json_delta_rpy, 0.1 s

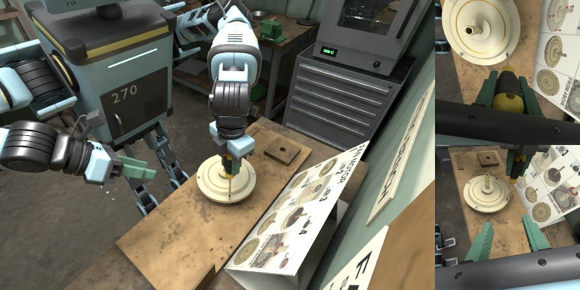R 447 -202 288, 34 70 -63, 93 -15 34, 46. L 544 -19 221, 0 1 -100, 99 -17 0, 31. Base. Camera 807 -335 694, -50 51 -69, 73 69 -2

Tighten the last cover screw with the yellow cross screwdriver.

{"left": {"position": {"x": 0.1, "y": -0.1, "z": -2.7}, "rotation": {"roll": 0.0, "pitch": 0.0, "yaw": -6.0}, "grip": 0.00}}
